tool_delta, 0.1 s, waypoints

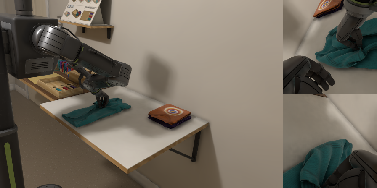R -209 584 1305, 0 100 0, 53 1 85, 0, tips 11 34 105, 15 42 105, 4 41 105, -11 39 103, -23 40 91. L -324 496 1394, -10 99 -1, -99 -10 -6, 34, tips 13 -16 104, 18 -62 105, 3 -63 105, -10 -63 102, -23 -64 92. Base. Camera 1385, 2 35 94, 100 -7 0

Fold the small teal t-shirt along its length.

R499500490t503520492i501489495m500496498r500501500l500501500 L501499500500500499501t500500500m500499500l500500500 B501500500
